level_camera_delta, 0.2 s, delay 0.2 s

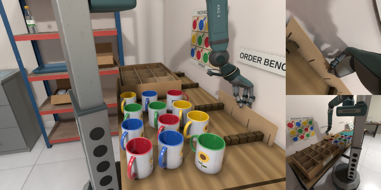R 414 356 654, 5 96 -28, 99 0 16, 0, tips 15 40 124, 21 51 126, 4 52 125. Base. Camera 442, -2 41 91, 100 5 0

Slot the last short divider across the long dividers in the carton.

R500468500500500500501t505536479i497474486m501488494 B500500500
